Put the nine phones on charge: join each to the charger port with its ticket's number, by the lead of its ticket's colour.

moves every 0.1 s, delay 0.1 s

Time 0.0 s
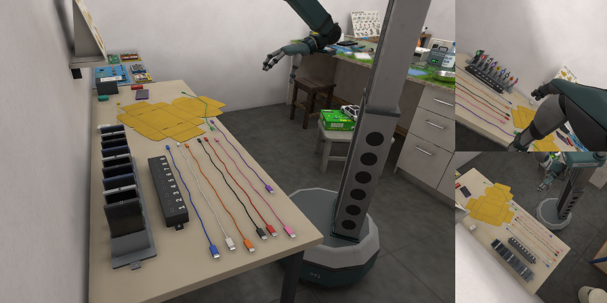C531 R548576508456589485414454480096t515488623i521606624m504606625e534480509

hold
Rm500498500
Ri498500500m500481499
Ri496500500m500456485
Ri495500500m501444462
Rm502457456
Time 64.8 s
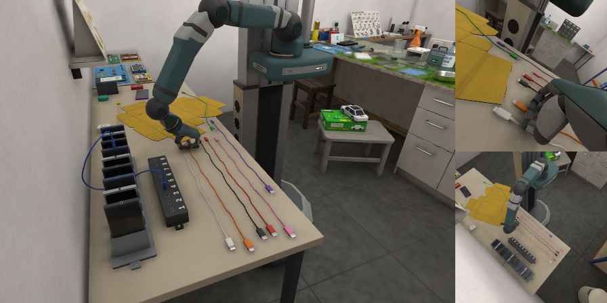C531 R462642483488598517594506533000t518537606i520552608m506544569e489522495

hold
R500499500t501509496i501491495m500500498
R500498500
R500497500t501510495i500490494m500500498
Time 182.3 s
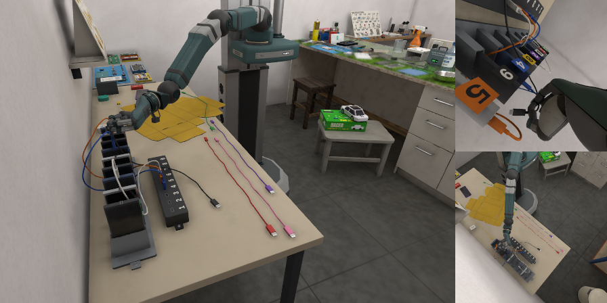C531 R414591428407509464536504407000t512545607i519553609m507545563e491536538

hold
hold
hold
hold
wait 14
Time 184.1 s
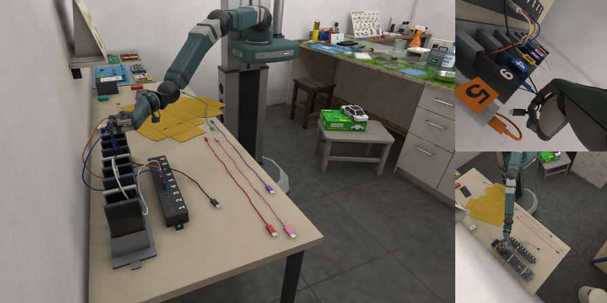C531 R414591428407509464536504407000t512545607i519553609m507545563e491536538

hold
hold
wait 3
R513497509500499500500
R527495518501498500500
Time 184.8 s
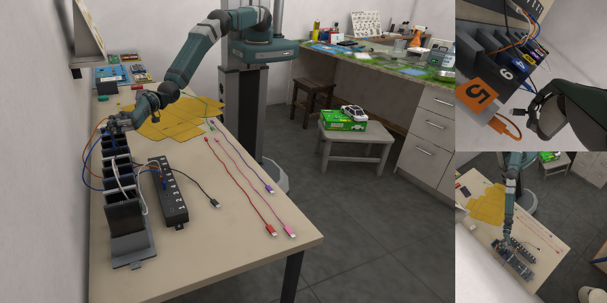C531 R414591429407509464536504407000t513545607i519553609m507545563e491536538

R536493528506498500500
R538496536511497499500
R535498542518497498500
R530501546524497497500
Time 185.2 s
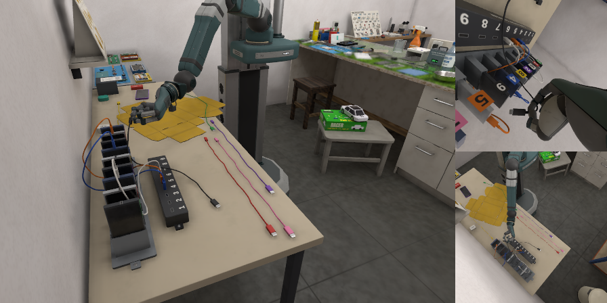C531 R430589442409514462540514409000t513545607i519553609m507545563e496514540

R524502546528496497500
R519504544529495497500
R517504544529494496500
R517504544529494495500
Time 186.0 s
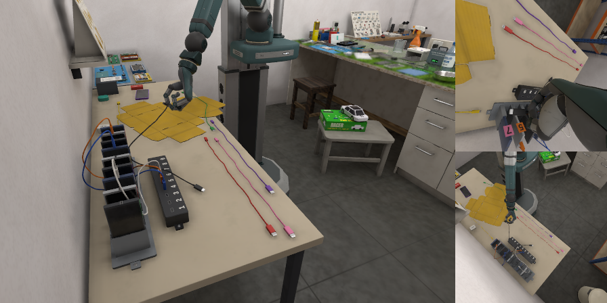C531 R448595481420554473560569459000t513545607i519553609m507545563e504482557

R504514533526491490500
R501517531526490489500
R498520528525490487500
R495523526524491486500
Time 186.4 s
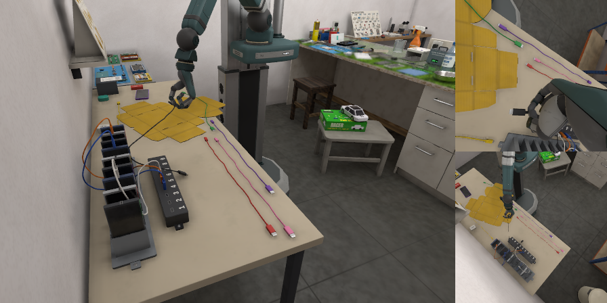C531 R449603495433573486574567496000t513545607i519553609m507545563e500486555

R492525523523491484500
R491526522522491483500
R491527522521491482500
R491528521519491480500
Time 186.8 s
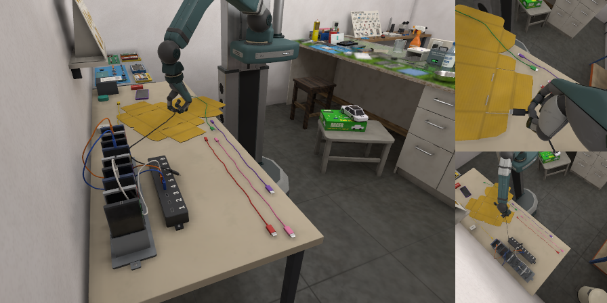C531 R446613504451587502585548523000t513545607i519553609m507545563e492499550

R491529520518492479500
R491531519516494480500
R495532514511496485500
R498533508507497490500
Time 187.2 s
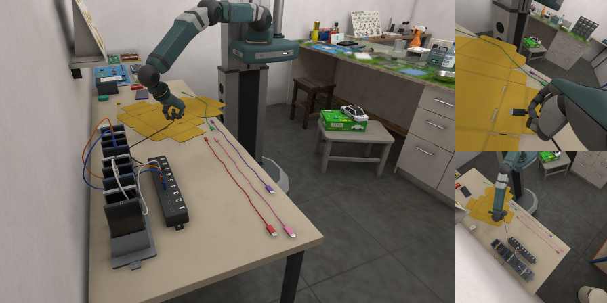C531 R443626513476595521590513541000t513545607i519553609m507545563e482527546

R500530503
R501526501501500499500
R501520499
R501517499
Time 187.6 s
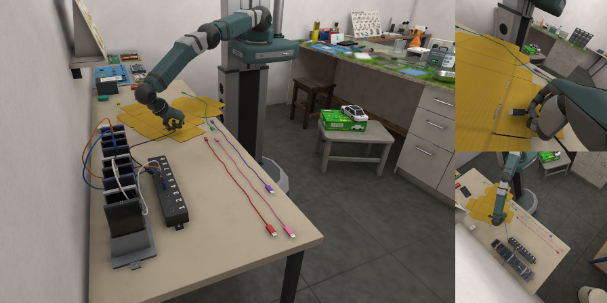C531 R443639515482595526590505542000t513545607i519553609m507545563e481552547

R501510499
R500503499500500500500
R500502500
hold
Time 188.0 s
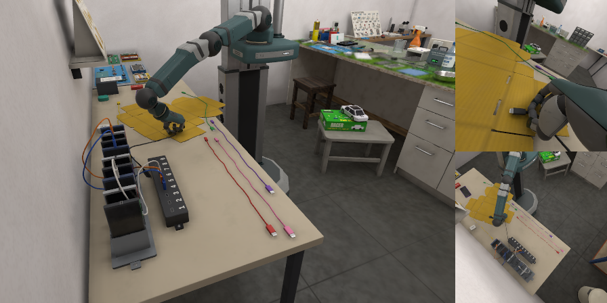C531 R443641515482595526590505543000t513545607i519553609m507545563e481557548

hold
R501502499t511528474i507473474
R501500499t509520482i505480482m500500503
R501488498t506502494i501495493m500499506
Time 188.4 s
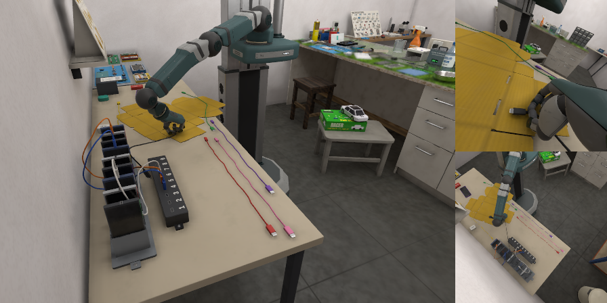C531 R443641515482595526590505543000t513545607i519553609m507545563e481556548

R502474497t504489500i499507498m500497509
R502468496t504487501i499510499m499499505
R503473496500500500500t504488502
R502485497t501494500i499505501m500500502
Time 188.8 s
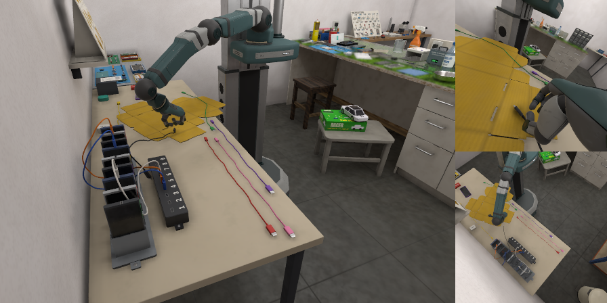C531 R443631513481595526590506543001t517535607i518560607m506543571e481545546

R500495499500500500500m500500502
R500499500m500500502
Rt500501500m500501502
hold
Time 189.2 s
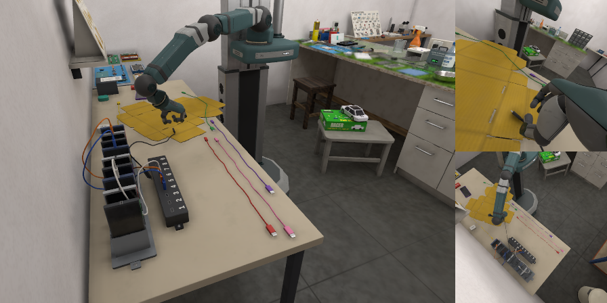C531 R444628513481595526590506543007t517531607i518563608m506543573e481541546

hold
Rm500500501
hold
R500502501
R499511507498501502500
R498519512497503504500
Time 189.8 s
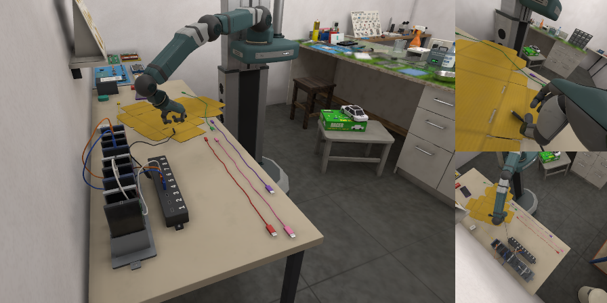C531 R444630513481595525590506543006t518532607i518563608m506543574e481540546

R498520512497503503500
R498519508498502502500
R497514503
R496509500
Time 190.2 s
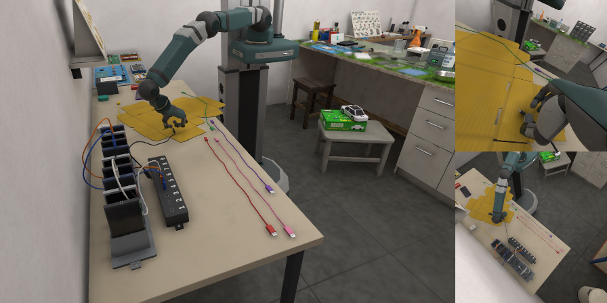C531 R443637517478595523591512539006t518532607i518563608m506543574e480539547

R493505499500501500500
R492501498
R492500497499501501500
R493498496
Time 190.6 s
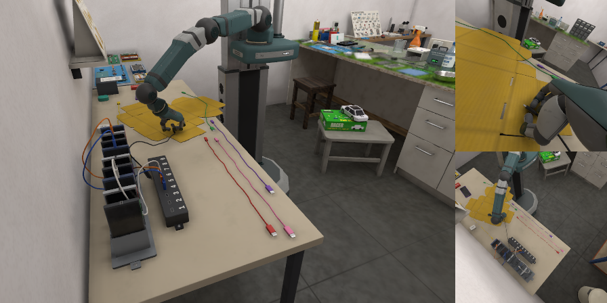C531 R440640517478595523592512538006t518532607i518563608m506543574e479546548

R500493495500499500500
R506488492
R510487490500497500500
R510490490500497500500
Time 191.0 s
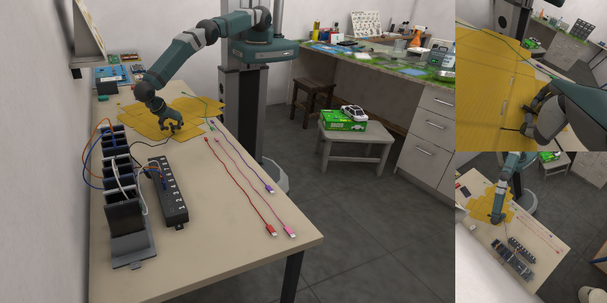C531 R440636514477595522591512539006t518532607i518563608m506543574e480543547

R506494494
hold
hold
R500501501
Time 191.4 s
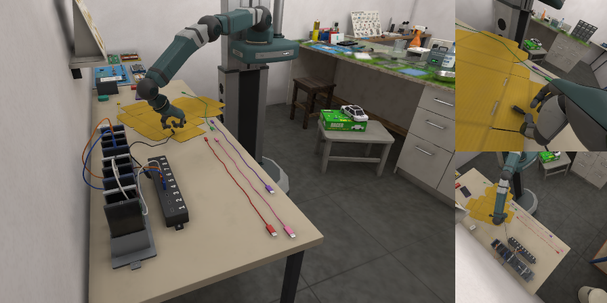C531 R442634512477595522590512541006t518532607i518563608m506543574e481542546

R501508501
R502515502
R502515502500499500500
R501511501
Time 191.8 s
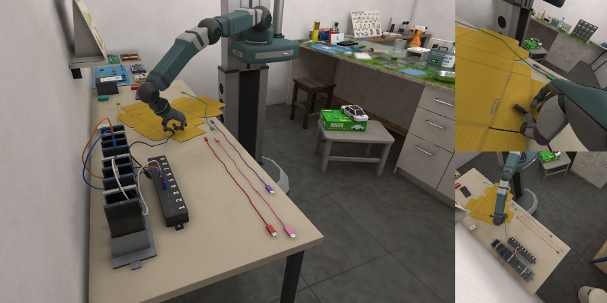C531 R443638512477595522590512541006t518532607i518563608m506543574e481544546

R501508501
R500506500
hold
R500501500
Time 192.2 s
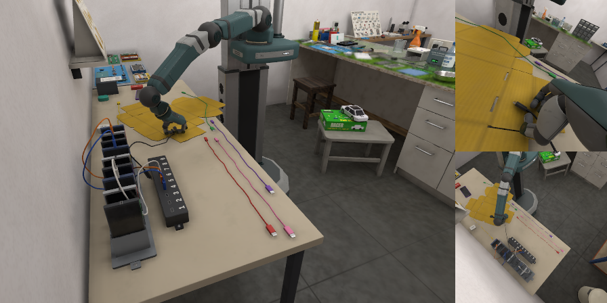C531 R443641513477595522590512542006t518532607i518563607m506543574e481548546

hold
Ri500499501
Rt500504500i500496501
hold
Ri501495500
Rt500502500i501495500
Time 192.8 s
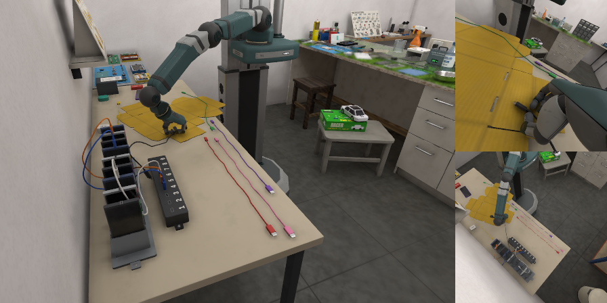C531 R443641513477595522590512542001t518535607i518559608m506543574e481548546

Ri501495500
Rt500502499i500495500
R500500500500500500500t500497500i500495500
Rt501507495i501493495m500500499
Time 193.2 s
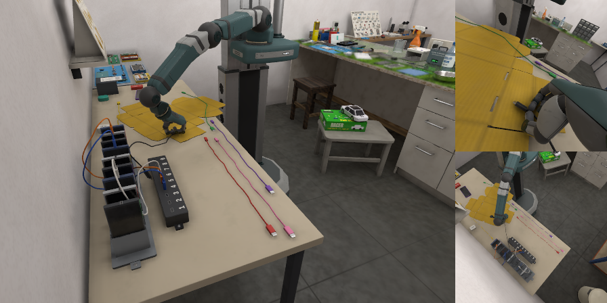C531 R443641513477595522590512542000t518537607i519554608m506543574e481548546

Rt501508495i502492495m500500497
Rt501507497i501496497
R500499500i501495497m500500497
Rt501507497i500494497m500500497
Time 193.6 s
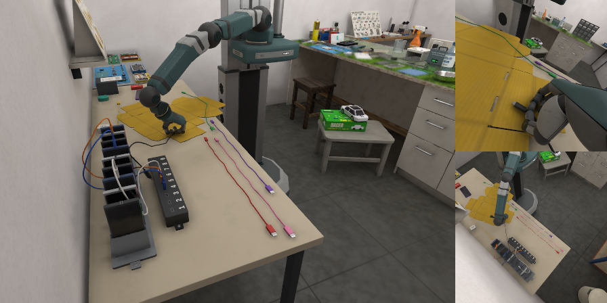C531 R443641513477595522590512542000t518537606i520552607m506543572e481548546

Rt501508496i501493496m500500497
Rm500500497
Rt501509495i501492495
hold
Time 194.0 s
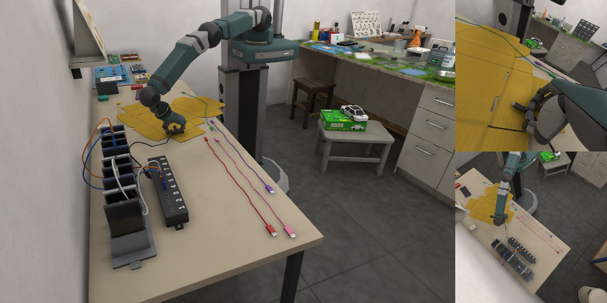C531 R443641513477595522590512542000t518537606i521552608m506543568e481548546

Rt501510495i500491494m500501498
hold
Rt502511494i501490493m500501498
Rt502512493i501489493
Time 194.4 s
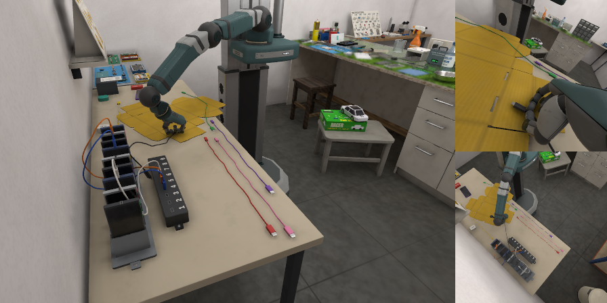C531 R443641513477595522590512542000t517538606i520552608m506544566e481548546

hold
Rt502513492i503488492m500500499
hold
Rt502515492i503487492m500500498
hold
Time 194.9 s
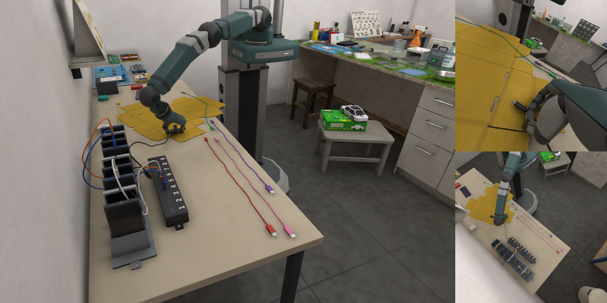C531 R443641513477595522590512542000t517538606i519552608m507545564e481548546

R500499500
R500497500t502515491i503486491
R500495500
R500492500
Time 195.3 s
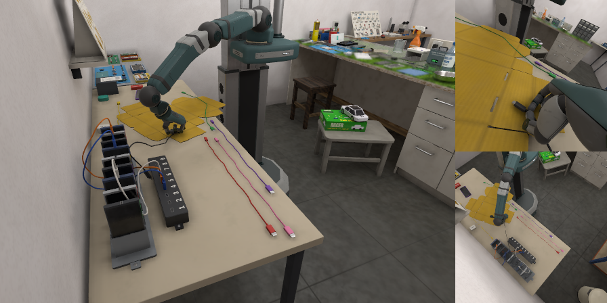C531 R443641512477595522590512542000t517538607i519552608m507545563e481547546

R500487500
R501482498498501504500
R503479494494503509500
R506474490491506514500t503517489i504485488
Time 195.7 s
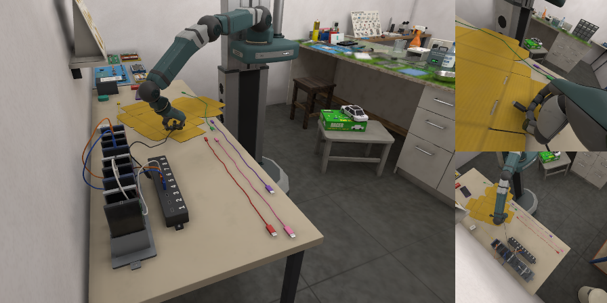C531 R443634512474595519590517540000t517538607i519552609m507545563e482533545

R507468487488508517500
R507464485485509518500t503520487i504482486
R506462484484509517500t504521485i505481484
R505461482483509516500t503520487i504482486
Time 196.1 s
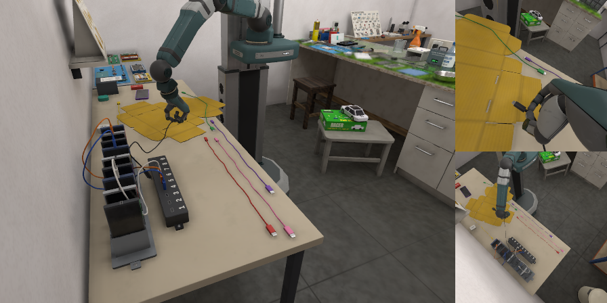C531 R446620505452588505586545523000t517538607i519552609m507545563e490505549

R505460479482509515500t503519487m500501499
R505459476481510514500t502516491i503486490
R505457472480510512500
R504456469480508511500
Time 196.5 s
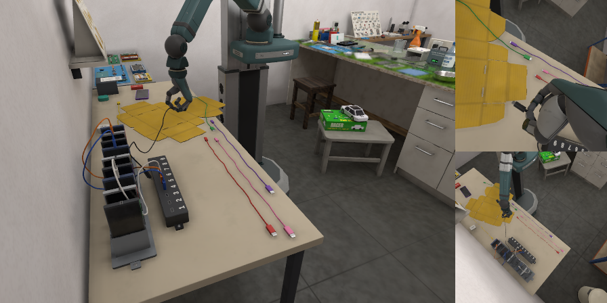C531 R447605496436577492577564499000t517538607i519552609m507545562e497490554

R503455467480507509500t503516490
R503456466480507508500
R503456465480507507500
R503456465479507506500t503517489i504484488
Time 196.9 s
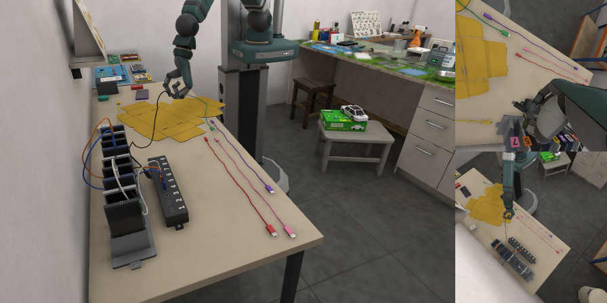C531 R448585482425563480566569470000t517538607i519552609m507545562e505479559

R502456465478507505500
R503457464478506504500t503520486i504482485
R502458463479505503500t504522484i505479483m500500501
R502459461479504503500t505525481i506477480
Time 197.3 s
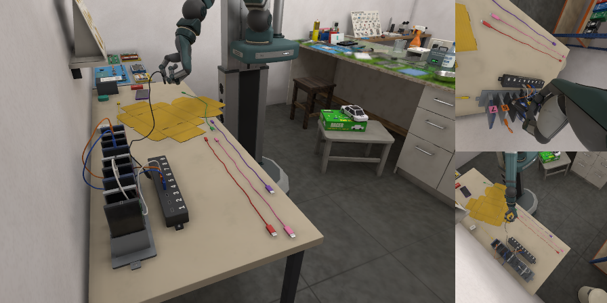C531 R449563464418548469556557440000t517538607i519552609m507545562e511474562

R502461459479503502500t505527478i506475477
R502463458479503501500t506528477i507475476
R502464457480502500500
R502465456480501500500t506529476i507474475
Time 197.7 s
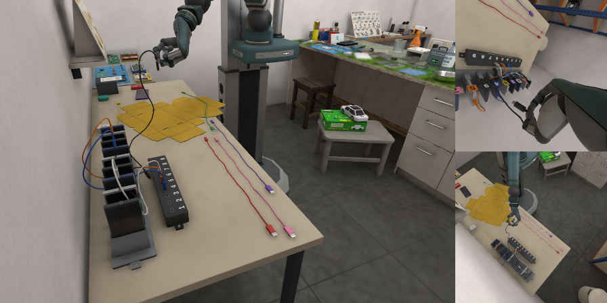C531 R449546446415536461551537422000t517539607i519552609m507545563e512476559

R501466455480501500500t506529475i507474474
R501468456481500500500
R501470457482500499500
R502475464485500499500
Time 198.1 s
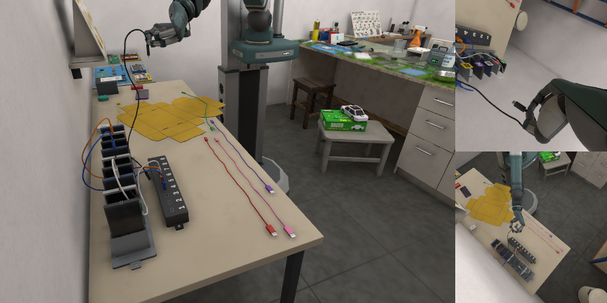C531 R449533430415526454550516415000t517539608i519552609m507545563e512482554

R502481472489499499500
R502488483493499500500
Rt506528477i507474476m500500499
R501499499t505526479i506476478
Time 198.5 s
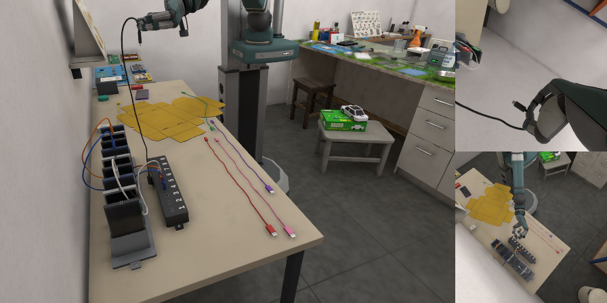C531 R450524417415519450551500414000t517539608i519552609m507545563e511489547

Rt504522483i505479482m500500498
Rt503519486i504482485
Rt503516489i504484488
hold
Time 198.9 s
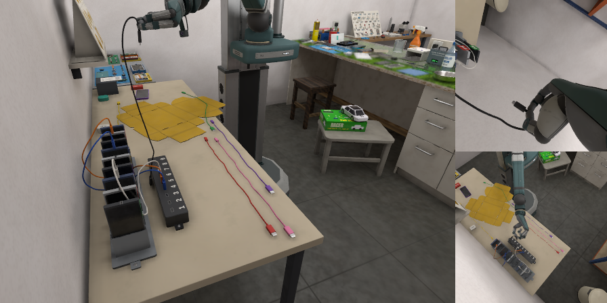C531 R450523417415519450551500414000t517539608i519552609m507545561e511489547

hold
Rm500500501
hold
hold
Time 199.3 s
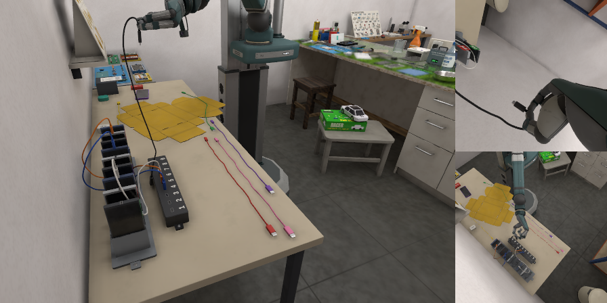C531 R450524417415519450551500414000t517539608i519552609m507545561e511489547

R497492506500501500500
R494483512
R491474518500502500500
R490469522500503500500
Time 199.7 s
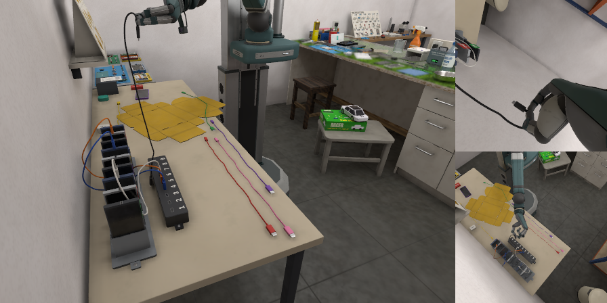C531 R448519420415519451550500413000t517539608i519552609m507545562e511485551

R491466527500503500500
R496466531
R508472534
R521480533t503519487i504482486m500500501
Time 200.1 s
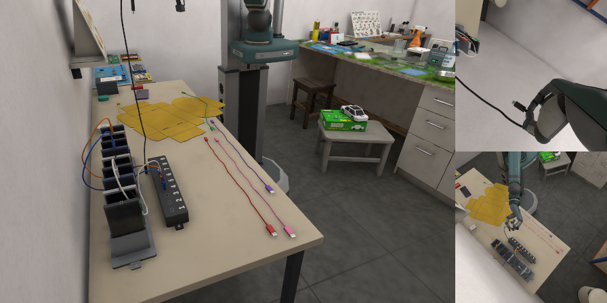C531 R445506430413519454547500412000t517539608i519552609m507545562e513476559

R534490527500497500500t504522484i505480483
R541497521500496500500t505524482i506478481
R545502515500495500500t505527479i506476478
R547504509500494499500t506529476i507474475
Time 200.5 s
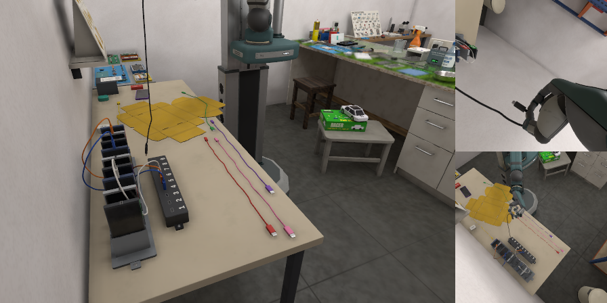C531 R461501443415518450551499414000t517539608i519552609m507545563e522464574

R546506499500493499500t506530474i507473473
R544508489501493500500
R538510476501493500500t506528476i507474475
R531511466500494500500t505525480i506476479m500500499
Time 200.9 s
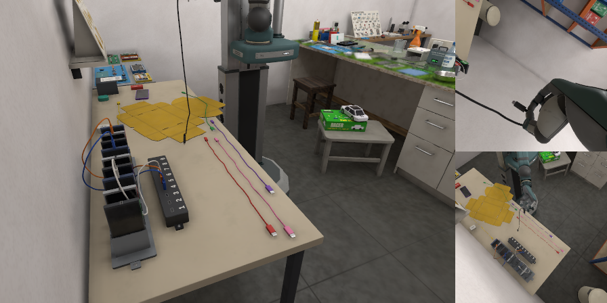C531 R480504442421519441560499420000t517539608i519552609m507545563e527463575

R526511459500494500500t504522483i505479482m500501497
R523510457500495500500t503518487i504482486m500501498
R522510458500495500500t504520485i505481484
R521510459500496500500t504523483i505478482m500499501
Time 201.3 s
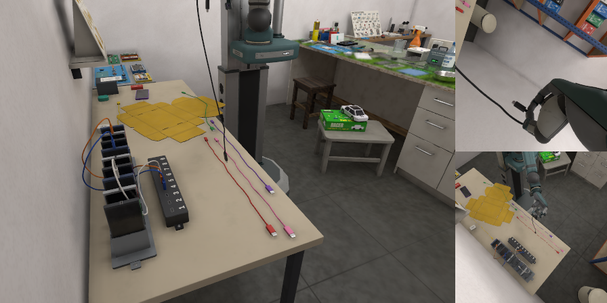C531 R490508427425519436565500424000t517539608i519552609m507546560e527469565

R519508463499496500500t505525480i506476479m500499502
R516507468499497500500t506527477i507475476
R513505476500498500500t506530474i507473473
R510504484500498500500
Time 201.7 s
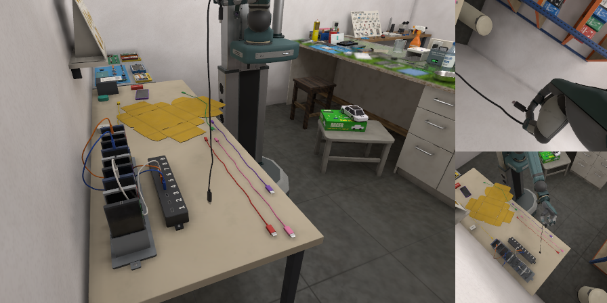C531 R497512411429519432569499428000t517539608i519552609m507545562e527479552

R506502492t506528476i507474475
Rt505525480i506476479m500500499
Rt504522483i505479482m500501498
Rt503518487i504482486
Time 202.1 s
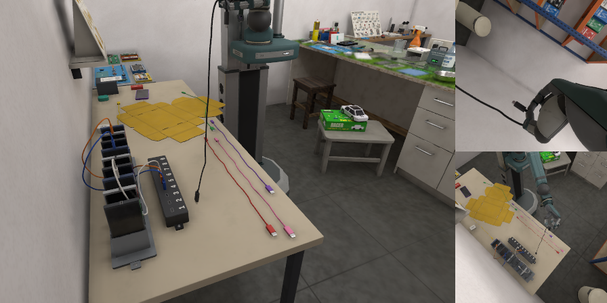C531 R500513406430519431570499429000t517539608i519552609m507545562e528482548

Rt503516489i504484488
Rm500499501
hold
hold
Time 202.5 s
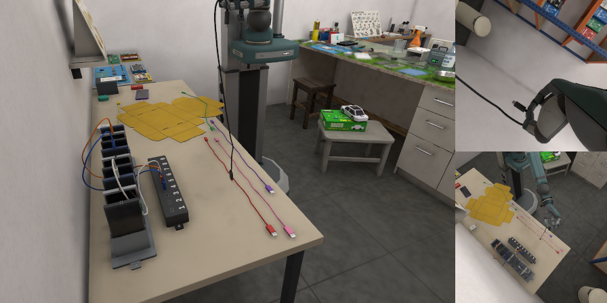C531 R500513406430519431570499429000t517539608i519552609m507546560e528482548

hold
hold
hold
hold
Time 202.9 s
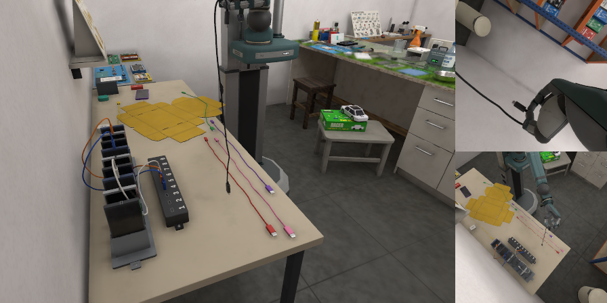C531 R500513406430519431570499429000t517539608i519552609m507545561e528482548

hold
hold
hold
hold
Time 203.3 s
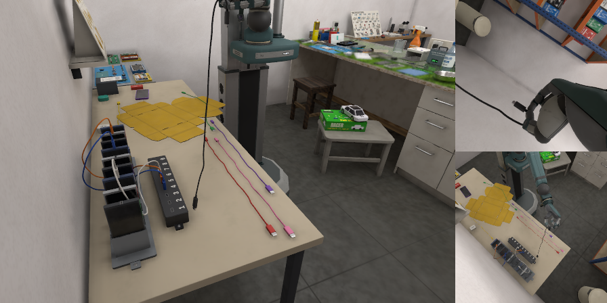C531 R500513406430519431570499429000t517539608i519552609m507545561e528482548

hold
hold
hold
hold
